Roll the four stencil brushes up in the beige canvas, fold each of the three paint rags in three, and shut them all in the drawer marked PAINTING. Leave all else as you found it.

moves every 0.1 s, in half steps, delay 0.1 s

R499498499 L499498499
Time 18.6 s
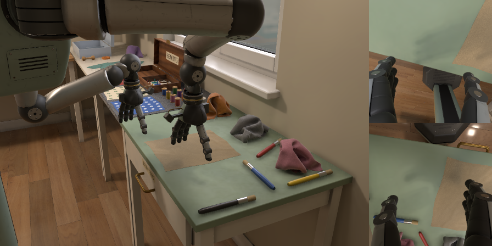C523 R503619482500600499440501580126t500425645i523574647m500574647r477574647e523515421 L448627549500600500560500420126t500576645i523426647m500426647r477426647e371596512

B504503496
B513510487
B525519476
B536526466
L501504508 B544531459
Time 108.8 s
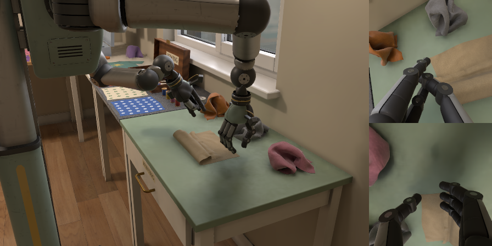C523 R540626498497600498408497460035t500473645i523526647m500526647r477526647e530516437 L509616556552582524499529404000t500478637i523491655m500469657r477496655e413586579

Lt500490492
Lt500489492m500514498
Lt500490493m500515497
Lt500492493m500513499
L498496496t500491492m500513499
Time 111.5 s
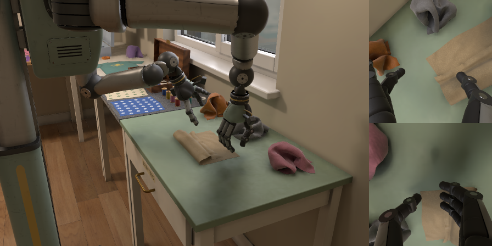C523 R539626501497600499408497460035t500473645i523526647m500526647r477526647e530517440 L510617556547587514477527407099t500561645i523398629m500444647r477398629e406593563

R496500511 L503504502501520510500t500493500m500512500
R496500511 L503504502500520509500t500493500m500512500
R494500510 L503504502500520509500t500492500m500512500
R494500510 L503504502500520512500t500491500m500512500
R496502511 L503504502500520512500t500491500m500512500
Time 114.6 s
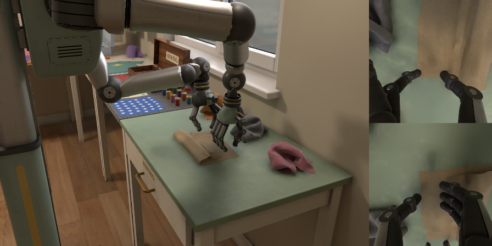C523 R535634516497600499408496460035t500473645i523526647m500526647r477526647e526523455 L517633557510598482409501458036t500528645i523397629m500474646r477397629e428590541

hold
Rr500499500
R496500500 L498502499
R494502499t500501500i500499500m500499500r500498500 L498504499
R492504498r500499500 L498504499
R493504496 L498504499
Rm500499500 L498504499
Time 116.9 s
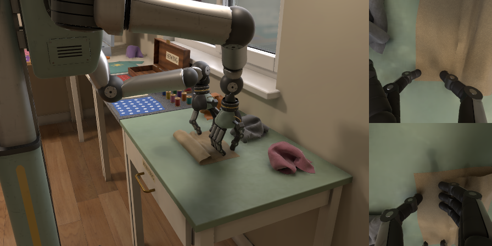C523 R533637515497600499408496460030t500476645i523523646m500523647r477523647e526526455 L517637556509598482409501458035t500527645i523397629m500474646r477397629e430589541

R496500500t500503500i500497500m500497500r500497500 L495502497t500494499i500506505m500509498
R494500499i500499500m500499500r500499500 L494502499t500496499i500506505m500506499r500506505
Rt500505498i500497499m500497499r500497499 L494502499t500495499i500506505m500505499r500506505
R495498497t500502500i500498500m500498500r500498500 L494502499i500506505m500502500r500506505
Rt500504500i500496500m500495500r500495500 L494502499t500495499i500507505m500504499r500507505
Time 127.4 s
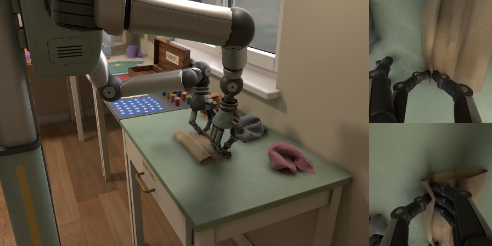C523 R530637513491599496409490460000t500494643i523509646m500511646r477507645e526526455 L514637555503599484409496459000t500511644i523422645m500493644r477413641e428590545

Ri500499500 Lt500498499i500498499m500502499
Lt500499500i500494497m500501500r500498498
Li500492496r500496497
R497496501 Li500491495m500501500
R497494501 L497494498i500493496r500498499
R497490498 L497490498r500499499
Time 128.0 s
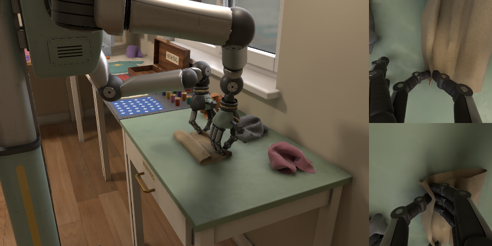C523 R530637513491599496409490460000t500494643i523508645m500511646r477507645e526526455 L514636555503599484409496459000t500511644i523415642m500493645r477411639e428590545

R495486497 L494484499i500497498
R495482497 L494480499
R494480499e502484504 L492478498501500498500r500499499
R492480498499500497500 L490480497502500497500
R490482497502500492500 L490480497503500495500
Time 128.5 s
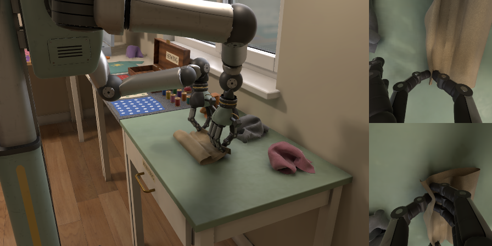C523 R529633513491599496409490460000t500494643i523508645m500511646r477507645e527523453 L513632554503599484409496459000t500511644i523410639m500493645r477410639e427590547

R490482494505500491500 L489480496504498493500i500499500
R490482494506500490500 L490480494505498491500
R490482494504500489500 L490482494504498489500
R487482495504500489500 L489480496504498489500e482506511
R489480496506500490500 L489482496503498490500i500499499
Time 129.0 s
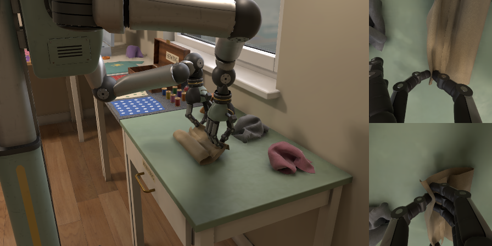C523 R527629512499600499408499460000t500494643i523508645m500511646r477507645e528520449 L511627553511599488410505458000t500511644i523409638m500493645r477410638e422592549

R489480496505500491500 L489480496505500491500
R489480496505500491500 L489480496504500493500
R489480496503500490500 L489480496504498493500i500501500
R490480497503500490500 L490482497502498492500
R492484498504500493500 L493484496501500494500
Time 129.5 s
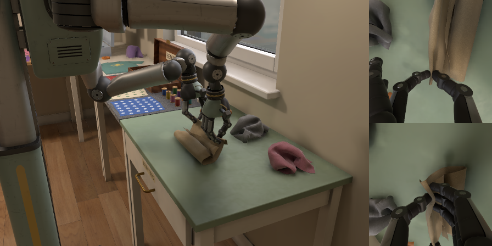C523 R524624511508600504409509460000t500494643i523507645m500511646r477507645e529517445 L508622552519598492411514457000t500511644i523408638m500493645r477410638e416593553

R493488496503500495500 L493488496502500497500
hold
hold
hold
hold
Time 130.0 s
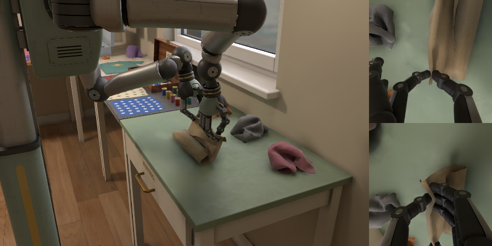C523 R523621510513599506409514460000t500494643i523507645m500511646r477507645e529516443 L507620552522597493411517457000t500511644i523410638m500493645r477410638e414593554

R497496498501500498500 L497494498502500497500
R495492497502500497500 L495490497501498494500
R492486498501500494500 L492486498502498492500
R490482497501500494500 L490482497505498491500
R490482497503500495500 L490482497506498490500
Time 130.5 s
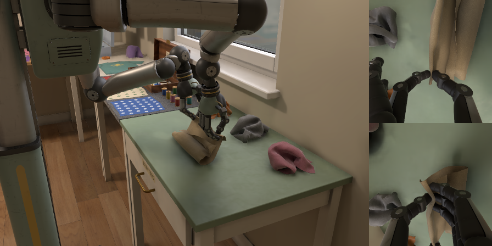C523 R523620510515599507410516460000t500494643i523507645m500511646r477507645e529515443 L507619551526596495413521456000t500511644i523410638m500493645r477410638e412594555

R490484497503500495500 L490482497504498489500
R490484497504500493500 L491482495504498489500
R490482497504500493500 L491484495505498491500
R493486496 L493486496504500493500
R495490497500500496500 L494490499501500494500
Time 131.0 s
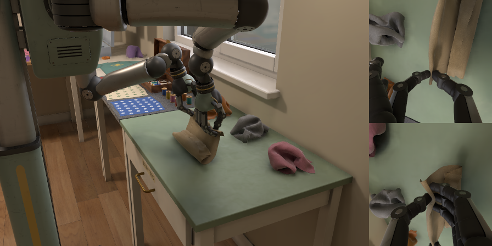C523 R521616509520597510411523461000t500494643i523507645m500511646r477507645e530513441 L505614550535594500416531456000t500511644i523410638m500493645r477410638e407594559

R497494498 L495494497
L497496498501500498500
L498498499
hold
hold
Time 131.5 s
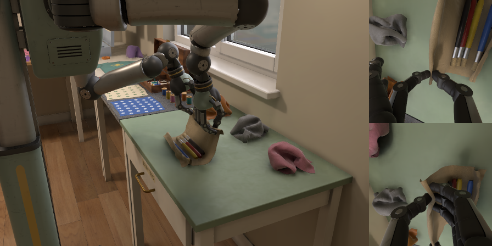C523 R520614509522597510411524461000t500494643i523507645m500511646r477507645e530512442 L504613550538593501417534456000t500511644i523410638m500493645r477410638e405594560

hold
hold
R502504501499500502500 L503502502499500502500
R507508504498500503500 L509508505497500505500
R513514505498500508500 L515516506497502510500
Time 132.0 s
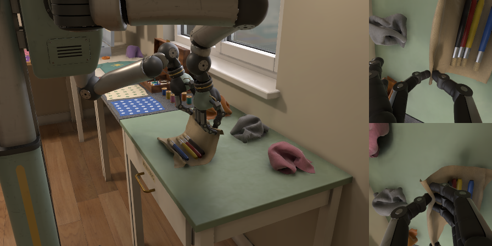C523 R521615509522597510411524461000t500494643i523507645m500511646r477507645e530513442 L505613550537593500417533456000t500511644i523410638m500493645r477410638e406594560

R518518508497500510500 L518520508497502510500
R520520509495500509500 L518520508496502511500
R520520509495500509500 L518520508496502511500
R518520508498500508500 L519520511494502510500
R518520508498500508500 L518522508494502510500
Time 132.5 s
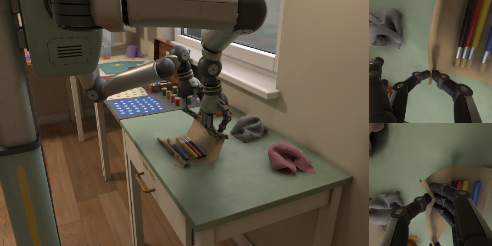C523 R526620511514599506409515460000t500494643i523507645m500511646r477507645e529515444 L510619553528596496413523456000t500511644i523410638m500493645r477410638e414594554

R518520508496500507500 L518522508497502510500
R518522508496500507500 L517522510498500508500
R517522510497500505500 L517524510497500505500
R517520507499500506500 L517522507497502505500
R517520507499500506500 L517522507497502505500
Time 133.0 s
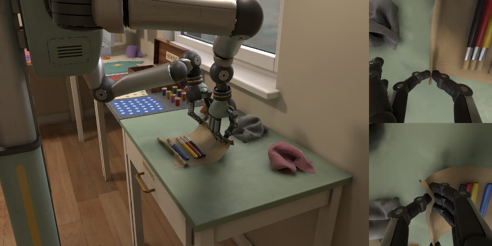C523 R531626514507600503409508460000t500494643i523507645m500511646r477507645e528519448 L515626555519598492411514457000t500511644i523410638m500493645r477410638e422592548

R517522507497500505500 L517522507497500505500
R517520510497500505500 L517522510499500506500
R517518510498500503500 L519518511499502506500
R518514508499500502500 L517516510497502505500
R518512508499500502500 L518512508
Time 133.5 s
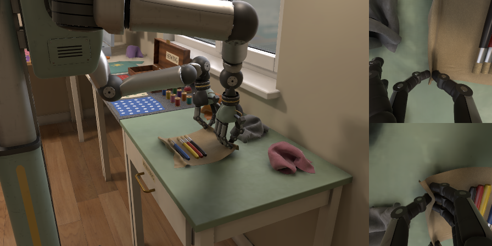C523 R536632516501600501408502460000t500494643i523507645m500511646r477507645e527523453 L520632557513599489410507458000t500511644i523410638m500493645r477410638e429589545

R520508509 L520508509
R520506509 L520504509
R520504509 L519504511
R520502509 L519504511
R517500507 L517502507
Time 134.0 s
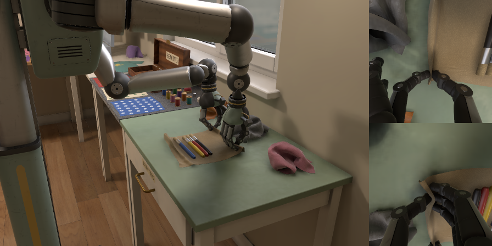C523 R542635519500600500408500460000t500494643i523507645m500511646r477507645e525525458 L526635560512599488409506458000t500511644i523410638m500493645r477410638e436586543

R510500506 L511500504
R505500503 L505498503
hold
hold
hold
hold
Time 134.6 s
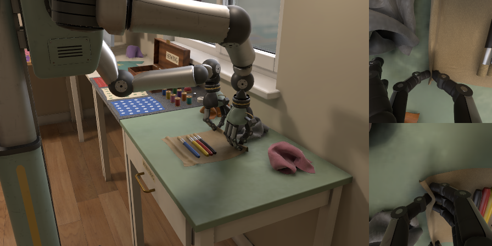C523 R545636520501600500408501460000t500494643i523507645m500511646r477507645e524525460 L529635561512599488409506458000t500511644i523410638m500493645r477410638e439584542

Rt500502499 Li500499499m500501500r500498499
Rt500499501i500501501m500498500r500501501 Lt500500501i500494496m500499501r500494496
Rt500493501i500504501m500501500r500505501 Lt500503501i500490493m500495502r500491493
Rt500492501i500505501m500502500r500506501 Lt500504501i500489492m500494502r500490492
Rt500492501 L496496500i500493495m500495501
Rt500495501 Lt500502500i500496497
hold
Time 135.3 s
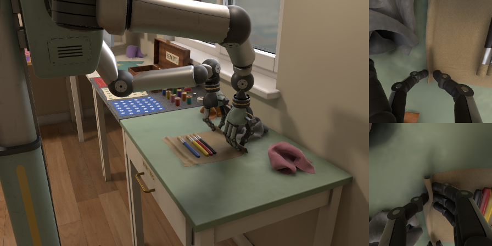C523 R545636520501600500408501460008t500487644i523512647m500513646r477512647e524525460 L529635561512599488409506458009t500514645i523398630m500488647r477399630e439584542

Rt500499500
Rt500498500i500503500m500502500r500503500 Lt500503500m500498500
R498496499t500498500
Rr500502500
Lt500501500
Rt500497500i500503500m500503500r500503500 Lt500502500m500497500
Lt500502500
Ri500502500r500502500 Lt500502500
hold
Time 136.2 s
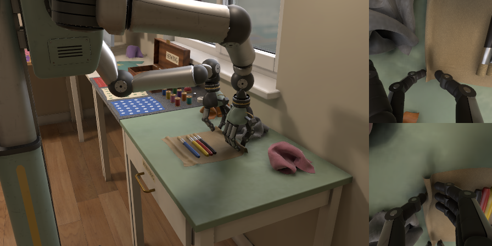C523 R545635520501600500408501460016t500482645i523517647m500516646r477517647e525525460 L529635561512599488409506458016t500518645i523397629m500484647r477398629e439585543

Rt500497500i500503500m500503500r500503500 Lt500503500m500498500
Rt500497500 L497498498t500503500m500497500
Ri500502500
Rr500501500
hold
hold
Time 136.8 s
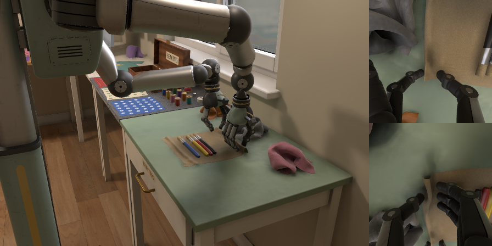C523 R545635520501600500408501460023t500479645i523520647m500520646r477520647e525525460 L529635561512599488409506458023t500521645i523397629m500480647r477398629e438585542

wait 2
R497490498t500499500i500501500m500501500r500501500 L496490500t500501500m500499500
R495480497t500498500i500502500m500502500 L494480499
R493468496r500502500e505476498 L492470498t500503500m500498500
R488462493 L489466496501498498500t500501500m500499500
R473468487t500498500i500502500m500502500r500502500 L473470491501496498500t500502500m500498500
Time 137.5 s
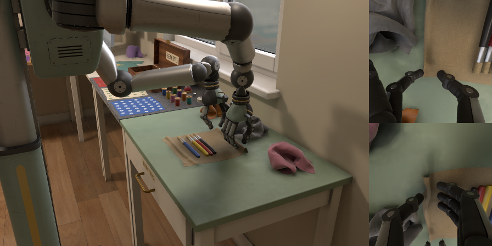C523 R544632520501600500408501460026t500477645i523521647m500521647r477521647e525522459 L528632561512599488409506458026t500522645i523397629m500479647r477398629e437585544

R456478477499500502500 L452480484500494500500
R438488467 L432488473499492502500e448524526
R425496462 L419496468498490503500
R417500460 L413500467498490503500
R417500460499500502500 L411500466498490503500
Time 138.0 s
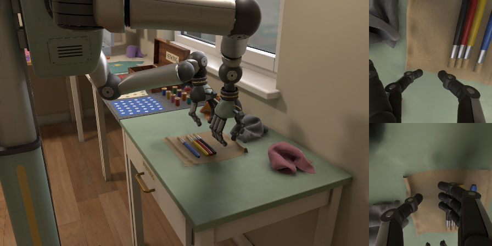C523 R532627513500600500408500460030t500476645i523523647m500523647r477523647e528519449 L514627556513599489412506452029t500524645i523397629m500477647r477398629e424591550

R418502458 L412500464499490506500
R420502459 L414502465499488506500
R421502460499500502500e501506482 L418502467498488503500
R427504463e501506487 L421504469498490503500
R445510471 L439510477498494503500
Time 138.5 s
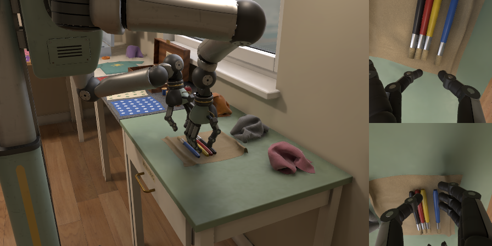C523 R510628502499600499408499460030t500475645i523523647m500523647r477523647e529521441 L491628546511599489418503443029t500524645i523397629m500477647r477398629e403595558

R462518481499500502500 L462516485498496503500
R482524492 L483522493
R495528497 L494528499
R500522500 L498522499
R498516499 L498514499
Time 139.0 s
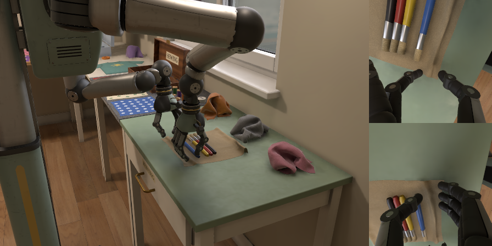C523 R501633498499600499408498460030t500475645i523523647m500523647r477523647e528526440 L481633543509599489420500440029t500524645i523397629m500477647r477398629e395595557

L497508501
R498502499
hold
hold
hold
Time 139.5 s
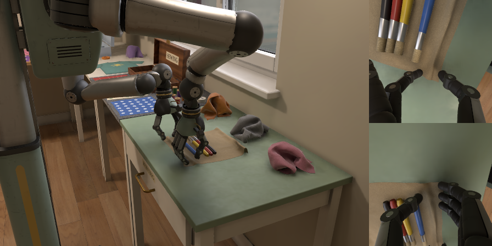C523 R501635497499600499408498460030t500475645i523523647m500523647r477523647e528527440 L481635543509599489420500440029t500524645i523397629m500477647r477398629e394596555

R500500500 L500500500
R498502499 L500504500501500498500
R498504499 L500504500502500497500
R498506499 L499504497502500497500
R497506501 L499504497502500497500
R497504501 L498504499
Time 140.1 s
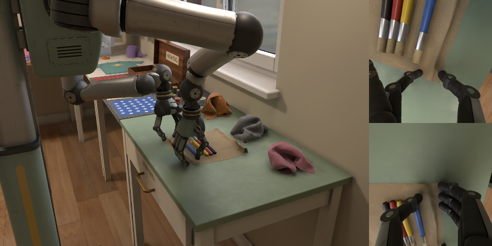C523 R501636497499600499408498460030t500475645i523523647m500523647r477523647e528528440 L482636543510599490420502440029t500524645i523397629m500477647r477398629e393596554

R498502499502500501500 L499504502501500498500
Lt500501500
hold
hold
Rt500502500i500498500m500498500r500498500 Lt500499500m500502499
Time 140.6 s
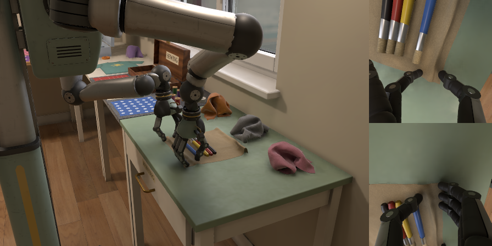C523 R501637497498600500408498460030t500475645i523523647m500523647r477523647e528528440 L482637543511599490420503440030t500525645i523397629m500477647r477398629e393596553

R500500500t500503499 L500504500501500498500t500497499i500501501m500506498r500501501
R502500501t500506498i500497499m500497499r500496499 L501504503t500494499i500504503m500510497r500504504
R502500501t500507498i500496499m500497499r500496499 L502504504t500495499i500507506m500507498r500506505
R502498501 L502504504501500498500t500494499i500507505m500506498r500506505
R502498501m500498500 Li500506505m500503500r500506505
R503498502t500503500i500498500m500498500r500498500 L499502502502500497500t500495499i500506505m500504499r500506505
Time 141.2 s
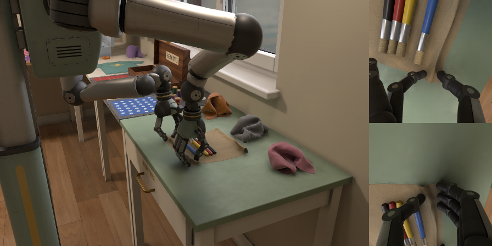C523 R502637498498600500408498460021t500482643i523519646m500520646r477519646e528528440 L483637543512599490420504440018t500521644i523403634m500486644r477403634e393596552

Ri500498500m500498500 L501502503t500495499i500507504m500504499r500507505
R502498501499500502500t500502500m500498500r500498500 Li500506504m500504499r500505504
R502498501t500502500i500498500m500498500r500498500 L501502503t500496500i500504503r500503502
R502500501t500502500i500498500m500498500r500498500 L501502503i500507504m500502500r500503502
R501500503t500502500m500498500 L501502503501500498500t500497500i500505503m500502500
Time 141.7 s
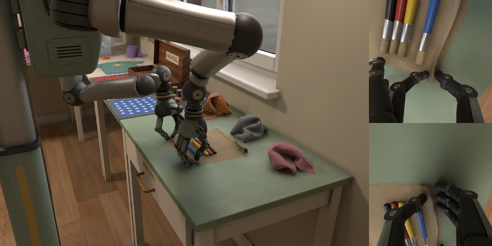C523 R503637498497600499408497460015t500485643i523517646m500517646r477516646e528528440 L483637544513599490420505440008t500516643i523411640m500491643r477410639e393596552

Rt500502500i500498500m500498500r500498500 L501502503t500497500i500502501m500502500
R502498501t500502500i500498500m500498500 L502502504i500502501m500502500r500502501
Rt500502500m500498500r500498500 L503502502501500498500t500497500m500502500
R502498501i500498500m500498500r500498500 L502502501m500502500
R502498501t500502500m500498500 L501502503501498498500t500498500i500502501m500502500r500502501
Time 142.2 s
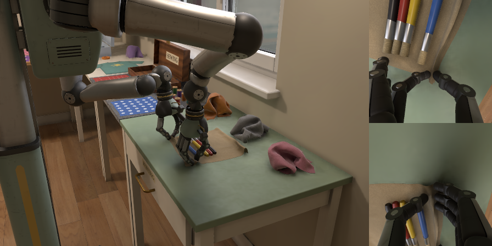C523 R503637498497600499408497460010t500487643i523514646m500515646r477514646e528528440 L484637544514599491420506440002t500513643i523416643m500493643r477414641e393596551

R502498501i500498500r500498500 Lt500498500m500502500r500503501
Rt500502500m500498500 Lt500497500m500503500
Ri500498500r500498500 Li500501500m500503499r500503501
Rt500502500m500498500 Lr500504502
Ri500498500r500498500 Lt500496499i500502500m500504498r500505502
Rt500502500m500498500 Li500503501m500504499
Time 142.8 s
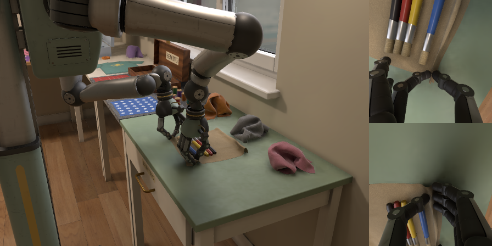C523 R504637499497600499408497460004t500490643i523511646m500512646r477511646e528528440 L484637545515599491421506439000t500512643i523419644m500494644r477418643e393596551

Ri500498500r500498500 L500502500
Rt500502500m500498500
Ri500498500r500498500
Rt500502500m500498500 L497500501
Rt500502499r500498499
Rt500503499i500498499 Lm500505498
Rm500498499r500498499 Lt500496499
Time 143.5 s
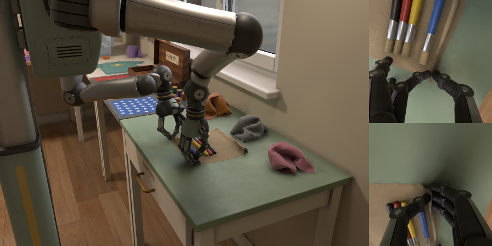C523 R504637499497600499408497460000t500492643i523507645m500510646r477507645e528528440 L484637545515599491421506439000t500512644i523422645m500494644r477422645e393596551

L498498499
Ri500499500r500499500
hold
R498498499
hold
R500496500
R502494501 L502496501500502500500t500496499
R502490501 L503490502501504503500i500499500m500504499r500499500
R505486503 L507484504500504504500t500497499i500498499m500503499r500497499
